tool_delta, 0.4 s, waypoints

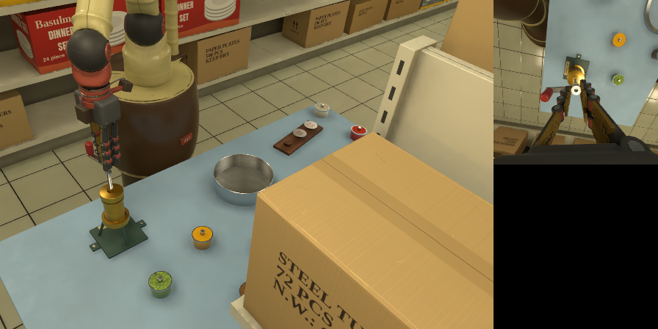R -285 694 824, 0 100 0, 81 0 -58, 19. Base. Camera 977, 5 64 77, 100 -8 0

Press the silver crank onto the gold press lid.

R500500509500500500481 B500500500
